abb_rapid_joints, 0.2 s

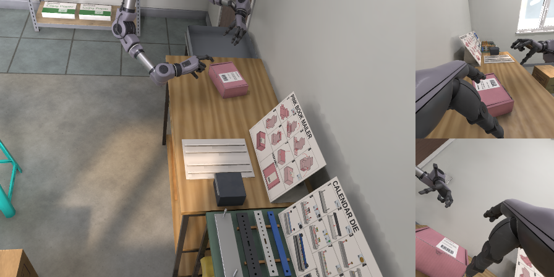R joints -5 21 75 -55 67 67, 439 -205 983, 43 71 -55, 29 47 83, 96, tips 15 -12 123, 26 106 124, 5 106 126, -11 40 66, -27 38 60. L joints -6 19 102 -109 68 153, 387 115 991, -17 -56 -81, -84 51 -18, 96, tips 15 13 123, 26 -105 125, 5 -107 126, -11 -40 66, -27 -38 59. Torso joints 577. Base. Camera 1165 -1452 2039, -30 61 -73, 81 57 14
T_ROB_R: MoveAbsJ [-5.5,20.9,74.7,-55.4,67.2,67.1], vmax, fine, tool0;
T_ROB_R: g_MoveTo 96.0;
T_ROB_R: Set_thumb [15.0,-12.3,122.9];
T_ROB_R: Set_index [26.0,105.9,124.3];
T_ROB_R: Set_middle [5.0,106.3,125.5];
T_ROB_R: Set_ring [-11.3,40.0,65.9];
T_ROB_R: Set_little [-27.1,37.8,59.7];
T_ROB_L: MoveAbsJ [-5.8,19.4,101.5,-108.7,68.4,153.3], vmax, fine, tool0;
T_ROB_L: g_MoveTo 96.0;
T_ROB_L: Set_thumb [15.3,12.5,122.9];
T_ROB_L: Set_index [25.8,-104.7,124.7];
T_ROB_L: Set_middle [5.0,-106.5,125.6];
T_ROB_L: Set_ring [-11.3,-39.9,66.2];
T_ROB_L: Set_little [-27.1,-37.7,59.3];
Set_torso [577.4];
Set_base [0.0,0.0,0.0];

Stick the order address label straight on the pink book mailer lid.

Stop;
